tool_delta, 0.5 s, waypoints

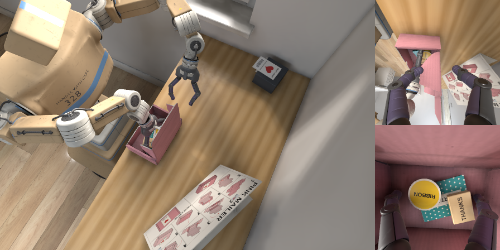R -124 1141 379, 22 97 -11, -47 1 -88, 126, tips 0 -82 142, 0 83 141. L -16 988 487, -20 80 -57, 94 -1 -34, 60, tips 0 39 146, 0 -38 146. Base. Camera 1152, 1 93 36, 100 -1 0

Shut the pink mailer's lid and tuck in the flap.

R497501508499499499500t500505502i500491504 L440535444499504494484t500493500i500508500 B500500500
